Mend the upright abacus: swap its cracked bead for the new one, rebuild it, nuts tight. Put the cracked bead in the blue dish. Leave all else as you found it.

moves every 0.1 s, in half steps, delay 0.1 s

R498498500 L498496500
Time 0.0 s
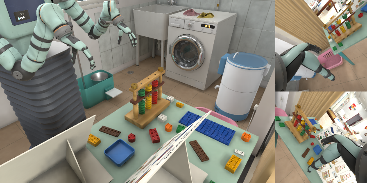C533 R444574416500600500589500454081t513490603i520589604m505590605e375585427 L482585502500600500411500546080t513510603i520411604m505410605e425584560

hold
Li501500500
Lm501500500
Li502500500m502500500
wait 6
Ri501500500
Rm501500500
Ri502500500m502500500
hold
hold
hold
hold
hold
R496500500e499504476 L496502498e510492519
R496510500e499510439 L496510498e526476550
R498520498e502520448 L498518500e536466565
R498522498e504526482 L498522500e540460565
R498516500e506520485 L498516500e539452557
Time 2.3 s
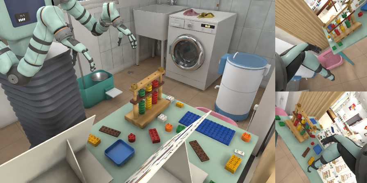C533 R444577416500600499588500453081t513490603i520589604m505590605e375587418 L482588502500600500411500546080t513510603i520411604m505410605e430579569

Re504508480 Le536440549
Le523452529
hold
hold
hold
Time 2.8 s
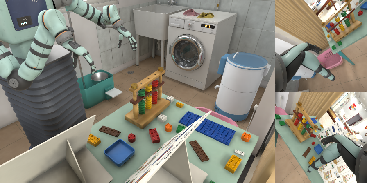C533 R444579416500600500589500454081t513490603i520589604m505590605e376590416 L482590502500600500411500546080t513510603i520411604m505410605e437568580

hold
L498498500 B503502499
B510508495
B518515491
B526522487
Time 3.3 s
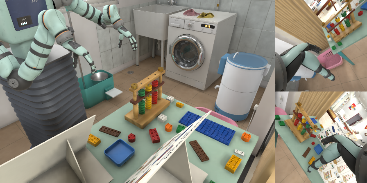C533 R445579416500600500588500453081t513490603i520589604m505590605e377590416 L483590501500600500412500547080t513510603i520411604m505410605e440568580

B534528483
B540532480
B545536477
B548539476
B550540475
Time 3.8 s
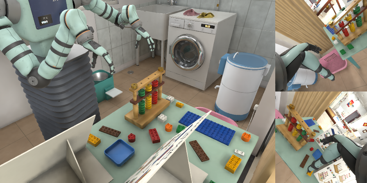C533 R466579415500600500585500447081t513490603i520589604m505590605e397590419 L510591497500600500415500553080t513510603i520411604m505410605e471568578

B550540475
B549539476
B546537477
B541533479
B535528482
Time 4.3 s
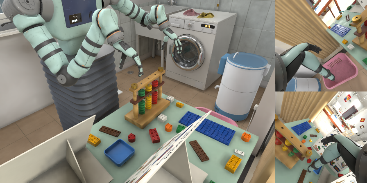C533 R494580411499600500579500439081t513490603i520589604m505590605e425590421 L545591489499600500421500561080t513510603i520411604m505410605e514568573

B528523486
B520517490
B511509495
hold
hold
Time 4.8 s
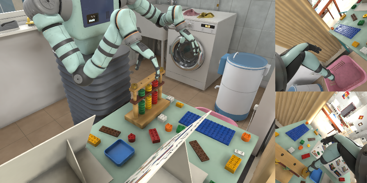C533 R507580407499600500576501435081t513490603i520589604m505590605e439590422 L563591483499600500424499565080t513510603i520411604m505410605e535568569

hold
hold
hold
hold
hold
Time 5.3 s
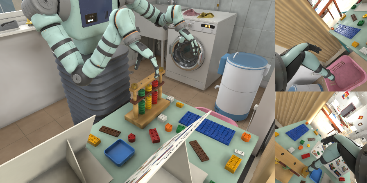C533 R507580407500600500576500436081t513490603i520589604m505590605e439590422 L562591483500600500423500564080t513510603i520411604m505410605e535568569

hold
hold
hold
hold
hold
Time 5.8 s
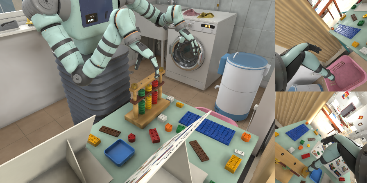C533 R507580407500600500576500435081t513490603i520589604m505590605e439590422 L562591483500600500424500564080t513510603i520411604m505410605e535568569

hold
R490502501500508500500t500501500i500497501m500499500 L485496488500508500500t500499500i500503501m500501500
R483508504500516500500t500506501i500491501m500493500 L473496477500518500500t500494501i500509501m500507500
R477514507500524498500t500511501i500486501m500488500 L462496465500524500500t500489501i500514501m500512500
R471518507500530500500t500515501i500488500m500488500e483514522 L455494458500530500500t500485501i500512500m500512500
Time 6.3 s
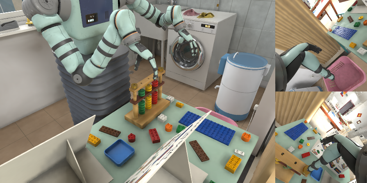C533 R505581408500600500571500429078t513493604i520582606m505585605e438592426 L558591479500600500430500571078t513507604i520418606m505415605e536569566

R469520506500532500500t500513500i500490500m500488500e482512518 L451494456500534500500t500487500i500510500m500512500
R471520507500532500500t500512500i500491500m500488500e481512520 L451496454500534500500t500488500i500505500m500512500
R471520509500532500500t500505500i500496500m500495500e483512522 L449496454498532500500t500495500i500504500m500505500
R473518509500530500500t500504500i500496500m500495500e485510524 L449494454498532500500t500496500i500504500m500505500
R477514505500522500500t500504500i500498500m500498500 L451494454500534500500t500497500i500501500m500502500
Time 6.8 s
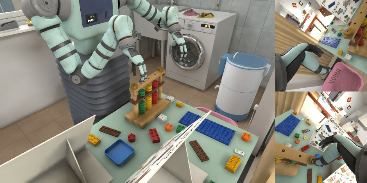C533 R498587410500600500548500412047t513510605i520568606m505569605e433595430 L547590468500600500452500588047t513490605i520430606m505431605e538571558

R484508502500514500500t501514498i500494499m500493499 L451496456500534500500t501485498i500506499m500507498
R490504501500508502500t500502500i500498500m500498500 L451496456500532502500t500497500i500502500m500502500
R496500502t500497500i500501500 L451496454500532502500t500502500e504512450
R498498500500500500500m500502500 L451496454500534500500m500498501
L455496458498532500500
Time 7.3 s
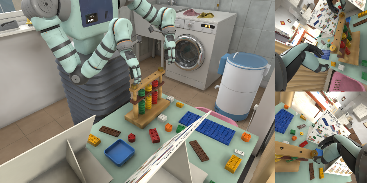C533 R494590411500600500537500407037t513515604i520565605m505565605e432596435 L533590455500600501483499598037t513484604i520434605m505434605e540573545

Rt500499500 L462494467498524500500
L473494477500524500500
L485496488500554500500e506492483
L494498497500586500500e514484484
L500498500500598502500
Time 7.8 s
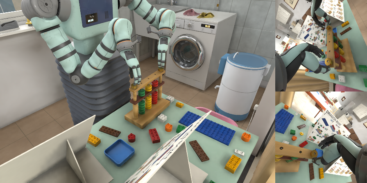C533 R494590411500600500537500407042t513512604i520566605m505567605e431596434 L525590447501600501518499598041t513488604i520433606m505434605e542573536

L500496500500596502500e519474458
L500494500500596500500
L498496500500596500500
L498496500502596500500e510464431
L496496502502596500500
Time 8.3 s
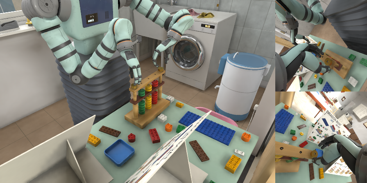C533 R495590411500600500537500407042t513512604i520566605m505567605e432596435 L525590447500600499590500544041t513488604i520433606m505434605e547565524

L498496502500598500500
L500498500502592498500
L498498500502570498500
L498496500500544498500
L500496502500522498500
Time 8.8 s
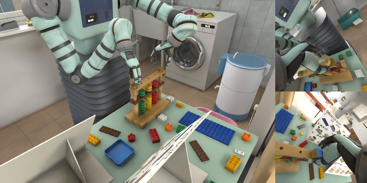C533 R494590410500600500537500407042t513512604i520566605m505567605e431596434 L525590447499600500592500461041t513488604i520433606m505434605e548553506

hold
hold
hold
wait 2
R498496502 L496496502
R496494502
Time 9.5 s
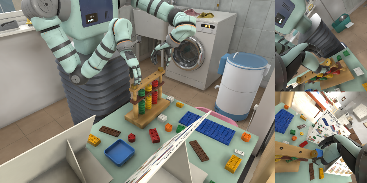C533 R494590410500600500537500407042t513512604i520566605m505567605e431596434 L525590447500600500588500452041t513488604i520433606m505434605e548552504

L496496502
hold
hold
R498512500t500502500i500498500m500498500 L498510500t500498500i500502500m500502500
R498526500t500507500i500497500m500497500 L498524500t500494500i500503500m500503500
